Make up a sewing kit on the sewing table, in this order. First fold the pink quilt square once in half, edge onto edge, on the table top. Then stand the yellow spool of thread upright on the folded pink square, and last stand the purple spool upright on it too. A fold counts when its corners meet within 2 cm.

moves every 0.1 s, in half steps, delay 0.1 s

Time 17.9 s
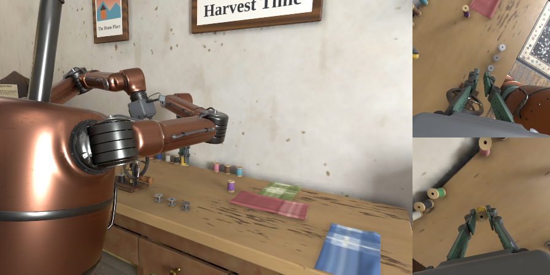C510 R474587569503600502557500418029e504537486 L452560504532594491471500404016e358500562

R536486466
R562480442502502499500e563472439
R579480424e576466421
R590480412e581470409
R593484407e576486406
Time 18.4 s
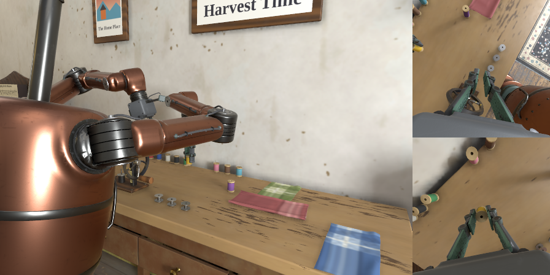C510 R483584561504600503556501417029e513534477 L452560504532594490471500404016e358500562

R595488407e569492404
R595490407
R593490405
R593494405
R593498407
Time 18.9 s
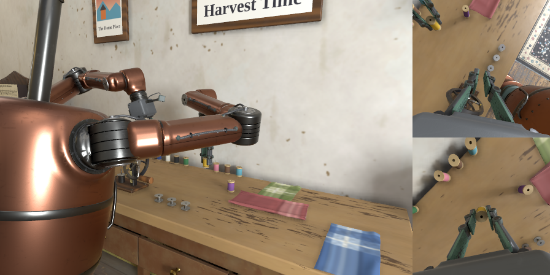C510 R502581541503600503556501417029e528532455 L452560504532594490471500404016e357500562

R593498407
R593500405498502501500
R593502405e525482390
R593504405
R593508405
